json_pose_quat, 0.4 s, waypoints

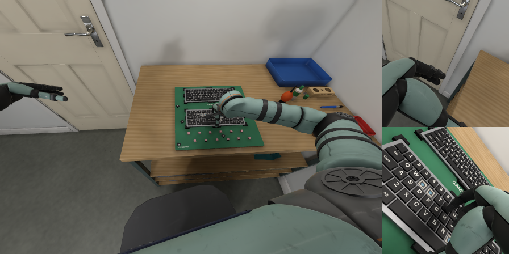R 451 -240 852, -10 2 -99, 98 -18 -11, 47, tips 13 -1 103, 12 80 103, 6 37 62. L 463 241 1102, 27 -78 -57, -79 -52 33, 81, tips 13 10 103, 18 -89 104, 3 -89 105. Camera 124 -18 1360, 51 -16 -84, -26 -97 3
{"right": {"position": [0.451, -0.240, 0.852], "rotation": [0.040, -0.766, -0.641, 0.035], "gripper": 0.047, "thumb": [0.013, -0.001, 0.103], "index": [0.012, 0.080, 0.103], "middle": [0.006, 0.037, 0.062]}, "left": {"position": [0.463, 0.241, 1.102], "rotation": [0.340, 0.811, -0.355, 0.318], "gripper": 0.081, "thumb": [0.013, 0.010, 0.103], "index": [0.018, -0.089, 0.104], "middle": [0.003, -0.089, 0.105]}}

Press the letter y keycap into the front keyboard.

{"right": {"position": [0.451, -0.241, 0.838], "rotation": [0.046, -0.766, -0.640, 0.040], "gripper": 0.046, "thumb": [0.013, -0.002, 0.103], "index": [0.013, 0.080, 0.103]}, "left": {"position": [0.464, 0.241, 1.102], "rotation": [0.340, 0.811, -0.355, 0.317]}}
